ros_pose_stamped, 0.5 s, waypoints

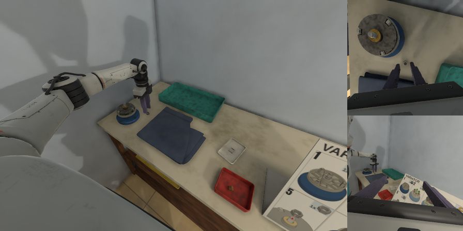R 207 -379 349, 84 53 -13, 53 -85 2, 128. L 576 426 44, -1 0 -100, 98 19 0, 36. Base. Head 26 44. Camera 144 36 527, 65 31 -69, 44 -90 0
right_pose: {position: {x: 0.2073, y: -0.3791, z: 0.3493}, orientation: {x: -0.721, y: -0.215, z: -0.635, w: 0.177}}
right_gripper: {position: 0.1280}
left_pose: {position: {x: 0.5760, y: 0.4264, z: 0.0436}, orientation: {x: -0.635, y: -0.772, z: 0.000, w: 0.003}}
left_gripper: {position: 0.0362}
base: {forward: 0.0000, left: 0.0000, turn_left: 0.000}
head: {pan: 0.452, tilt: 0.767}

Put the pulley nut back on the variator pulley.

right_pose: {position: {x: 0.2075, y: -0.3793, z: 0.3492}, orientation: {x: -0.721, y: -0.215, z: -0.635, w: 0.177}}
left_pose: {position: {x: 0.5768, y: 0.4270, z: 0.0419}, orientation: {x: -0.634, y: -0.773, z: 0.002, w: 0.001}}
base: {forward: -0.0001, left: 0.0000, turn_left: 0.000}
